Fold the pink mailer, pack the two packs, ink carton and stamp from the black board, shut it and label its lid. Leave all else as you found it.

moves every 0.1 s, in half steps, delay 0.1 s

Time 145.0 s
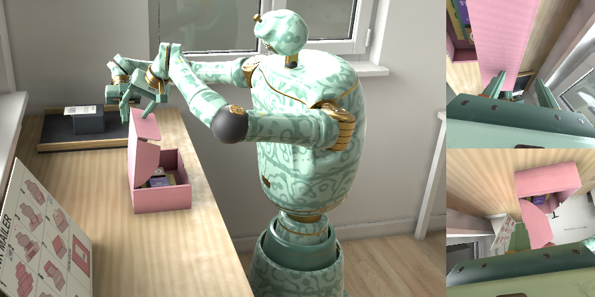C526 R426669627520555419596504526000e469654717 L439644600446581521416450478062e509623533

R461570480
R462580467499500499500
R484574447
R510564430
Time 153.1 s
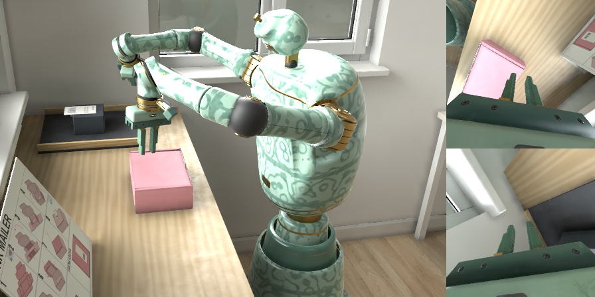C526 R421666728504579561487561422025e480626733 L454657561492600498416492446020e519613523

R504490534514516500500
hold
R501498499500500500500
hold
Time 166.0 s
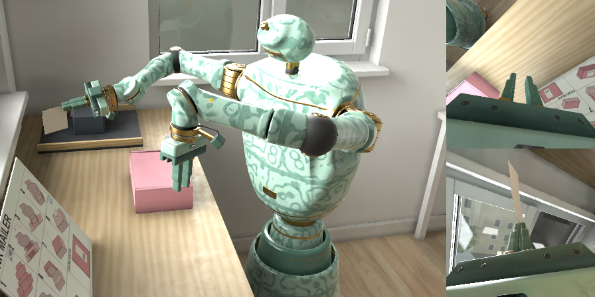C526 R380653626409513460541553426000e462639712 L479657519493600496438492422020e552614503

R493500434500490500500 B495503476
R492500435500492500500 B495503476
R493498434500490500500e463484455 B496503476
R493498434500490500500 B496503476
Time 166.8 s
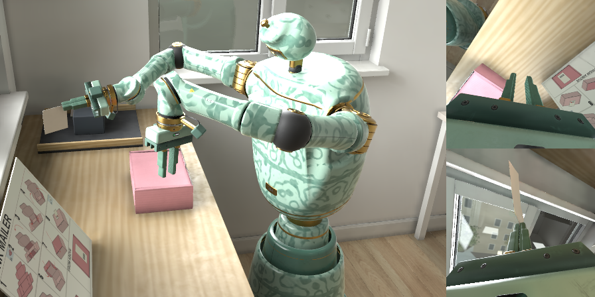C526 R380653626409512460540553425000e464634711 L470657534493600497427492432020e540614508

R494498439500490500500 B496503479
R492498444500492500500 B496502479
R494498448500492500500e479492464 B496502480
R495500449500492500500e480492465 B496503481
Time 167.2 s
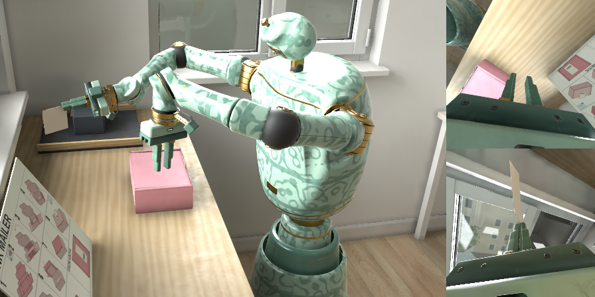C526 R380653626409512460540553425000e466633709 L466657542492600497423492437020e534614511

R495498449500492500500e482494467 B496503482
R495498452500494500500e483494468 B497502483
R496498458500494500500 B497502484
R494500462500494500500 B497502485
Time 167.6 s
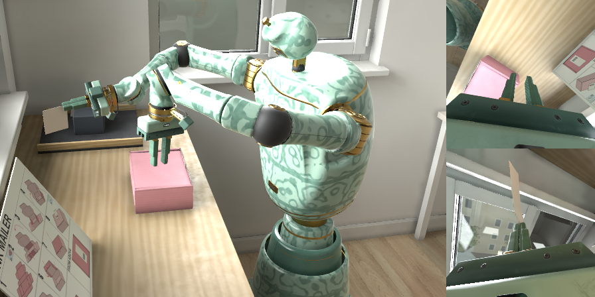C526 R380653626409513460540553425000e468632708 L463657548492600497420492441020e530614513

R497498465500494500500 B497501487
R497498468500496500500 B498501488
R496498472500496500500 B498501489
R496500475500496500500 B498501491
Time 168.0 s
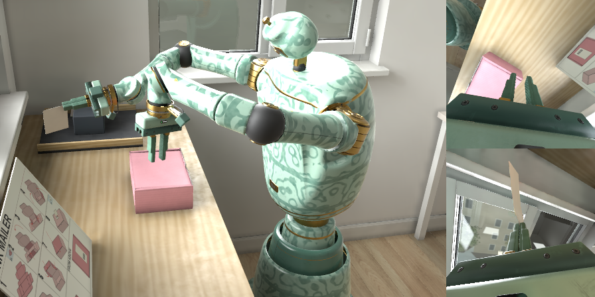C526 R380653627409513460540553425000e470632707 L462657552492600498418492444020e527614515

R499498480 B498501493
R501498484500498500500 B499501494
R500498489 B499501495
R498498493500498500500
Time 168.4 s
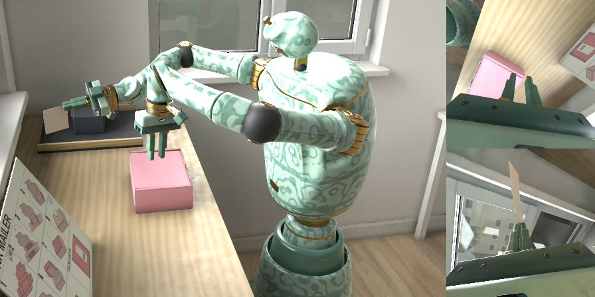C526 R380653627409513461540553425000e471633706 L461657555492600498417492446020e525614516

hold
hold
hold
R531500490500484500500 L496504507501486501500
R560500479499468501500 L492510512503474503500
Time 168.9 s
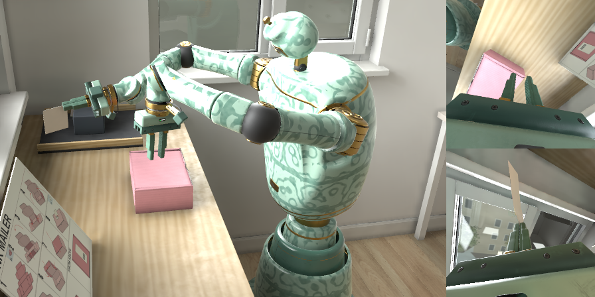C526 R381653626410513458542553426000e472633708 L461657555492600498417492444020e525614517

R569498479499464501500 L489512515503470506500
R569500476499462501500 L488512513503468506500
R570500475497460500500 L489512512504468504500
R571502476499460499500 L491512513504468504500
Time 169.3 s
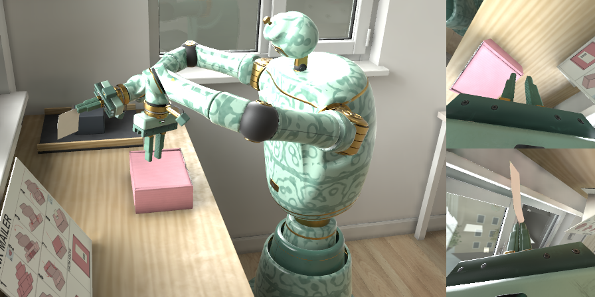C526 R396654621425512435560553440000e477635717 L458660558489599498433492426020e524614519

R571500479499462501500 L491512513504470504500
R571500479499462501500 L491510513504470504500
R571500479499460501500 L488512513504468504500
R571500479499460501500 L488512513503470506500
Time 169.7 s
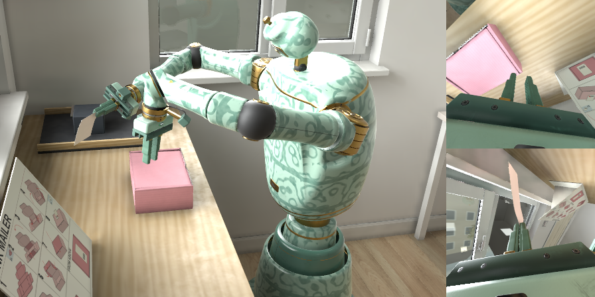C526 R409654617443511419573553456000e480638721 L456663560487599499450493413020e523614520

R574500479497462500500 L491512513502470504500
R576498480497462500500 L491510513504470504500
R574500482500460500500 L489510512504470504500
R574500482500460500500 L489512512504468504500
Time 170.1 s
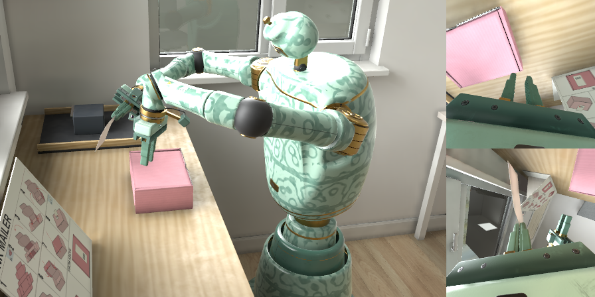C526 R425655612468510406582552478000e482643724 L453666563484599498473494404020e521613523

R574500482499462501500 L489512515504468504500
R574500482499462501500 L491512513503470506500
R574500482497460500500 L489512512503470506500
R570502483497462500500 L489512512504470504500
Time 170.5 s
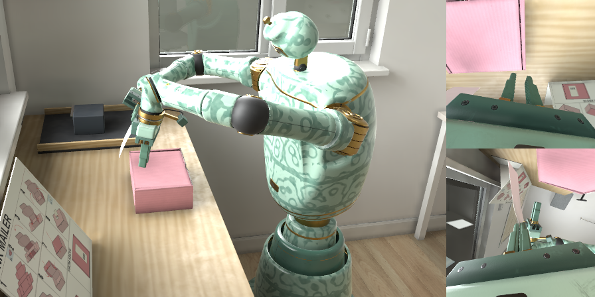C526 R443655607500510400585553505000e481646723 L450669566481598497500497400020e519613527

R550512484500474500500 L491512513503470503500
R529520486500486500500 L491510513503472503500
R515514492 L493506507503482503500
R506504497
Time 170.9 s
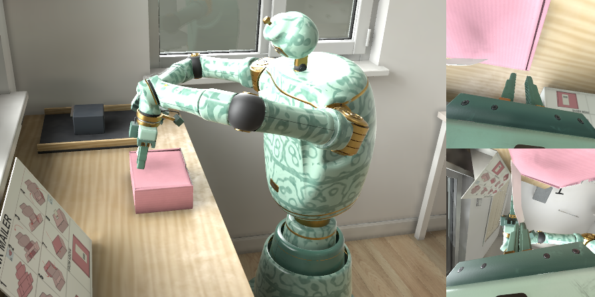C526 R452658604516509402583553518000e480648721 L448671569480598495520499402020e518613530

hold
hold
hold
hold
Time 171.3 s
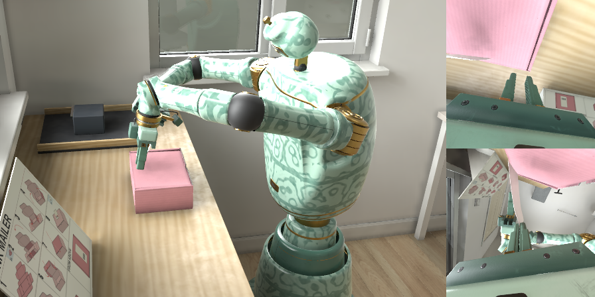C526 R453658604517509402583553519000e480648720 L448672569480598496522500403020e518613530

R504516504497502500500
R507530507496504499500
R507530507496506502500
R507524504496504504500
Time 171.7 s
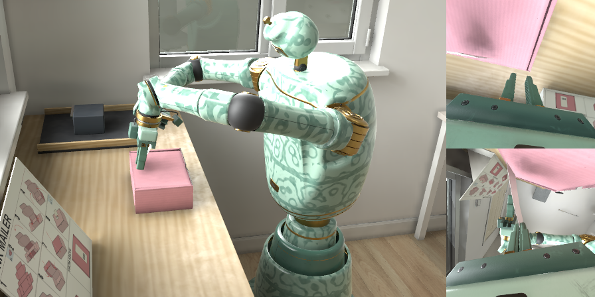C526 R453663605514507401583553516000e482652722 L447672569480598496522500403020e518613530

R517524505496502513500
R527524506495500520500
R533526509495498526500
R533530509495498528500
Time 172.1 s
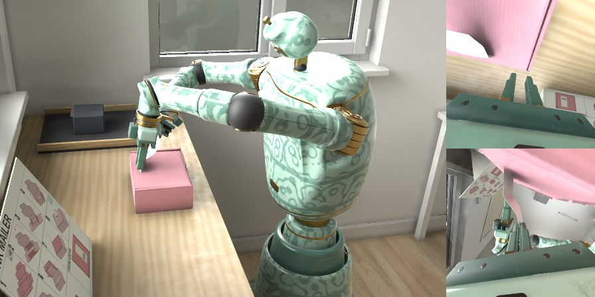C526 R458668606513505401577563513000e485656724 L448672569480598496522500403020e518613530

R530532506495498528500
R526534505497496527500
R520538505498496526500
R517534505498498523500
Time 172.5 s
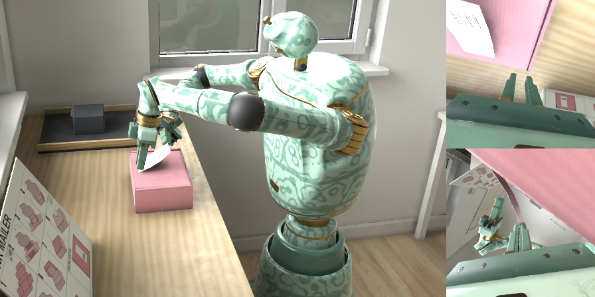C526 R463675607514505401563577513000e487659725 L448672569480598496522500403020e518613530

R511520502
R504506501500500503500
hold
hold
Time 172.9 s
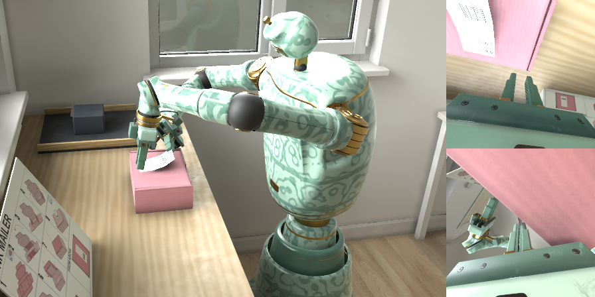C526 R465680608514506401555583512000e489662726 L448672569480598496522500403020e518613530

R504498501 L497508535
R506498503 L493516570
R506498505 L489520582
R506498505 L487520581
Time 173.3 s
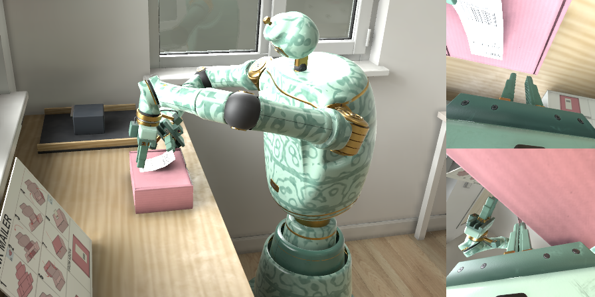C526 R466680608514506401555583512000e489662727 L446674579480598496522500403020e514615539

R506498503 L488524571
L491530560
L492534547500498503500e489514544
L494536536e493516531
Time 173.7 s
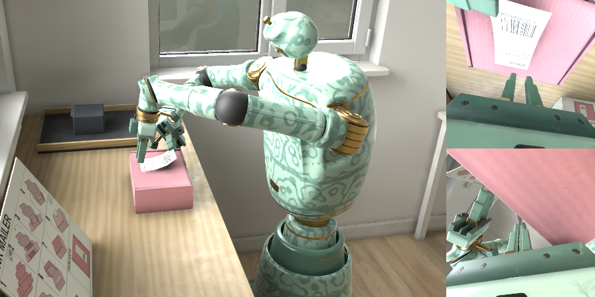C526 R467680609514506401555583512000e490661727 L444680592480598495522500403020e510619549

L498528517
L502520504
L500512500
R503498500500498500512 L500510500
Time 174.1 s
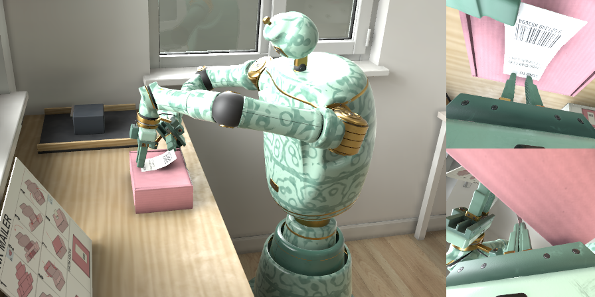C526 R467680609514506401555583513000e489661727 L443686597479598495523500403020e509622553

R503496500
R500494500500500500500 L500510500
hold
R499498501
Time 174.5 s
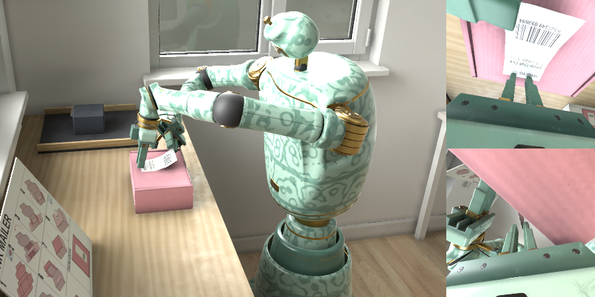C526 R467679609514506401554583513012e489661727 L443686597479598495523500403020e509622553

R500498514
R504498528
R503494538
R499492540500498503503
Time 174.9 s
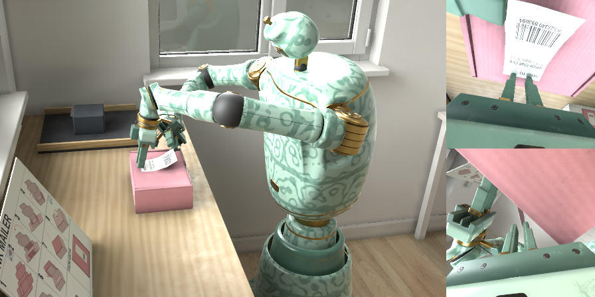C526 R467679613514506401555583513012e493659731 L443686597479598495523500403020e509622553

R488498527506496514500
R478504512511494527494
R475504507514494532500
R472504507514494532500
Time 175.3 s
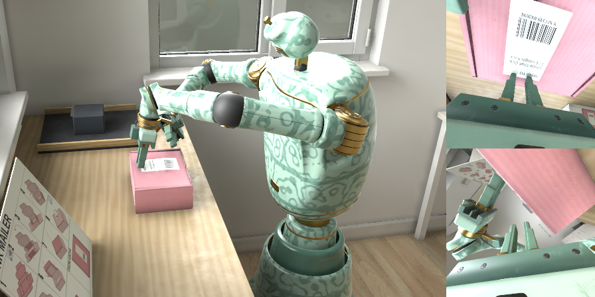C526 R464678618516514402542589519008e492655732 L443686597479598495523500403020e509622553

R472506507515494533500
R472506507515494533500
R472506507514494532500
R473506508514492532492
